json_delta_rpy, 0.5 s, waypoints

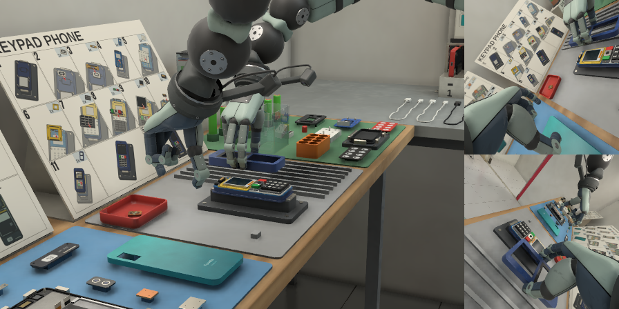R 493 -2 60, 0 1 -100, 0 100 1, 46, tips 13 10 105, 20 68 105, 5 69 105, -8 36 47. L 478 236 98, 0 1 -100, -94 34 0, 40, tips 13 -3 97, 13 -76 98, 5 -36 62, -8 -34 55. Base. Camera 62 909 354, 43 -86 -28, -90 -44 -2

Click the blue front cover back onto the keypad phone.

{"right": {"position": {"x": -39.2, "y": 63.9, "z": -0.7}, "rotation": {"roll": 0.2, "pitch": 0.0, "yaw": 0.0}, "grip": 0.39, "thumb": {"thumb_x": 3.0, "thumb_y": 32.4, "thumb_z": -8.0}, "index": {"index_x": -1.4, "index_y": -17.7, "index_z": -2.9}, "middle": {"middle_x": -0.5, "middle_y": -15.5, "middle_z": -3.8}, "ring": {"ring_x": 0.0, "ring_y": 0.0, "ring_z": -0.1}}, "left": {"position": {"x": -0.2, "y": 0.3, "z": -0.4}, "thumb": {"thumb_x": -0.3, "thumb_y": -0.1, "thumb_z": -0.3}, "index": {"index_x": 0.2, "index_y": 0.3, "index_z": -0.5}, "middle": {"middle_x": 0.0, "middle_y": 0.0, "middle_z": 0.1}, "ring": {"ring_x": 0.0, "ring_y": 0.0, "ring_z": 0.1}}}
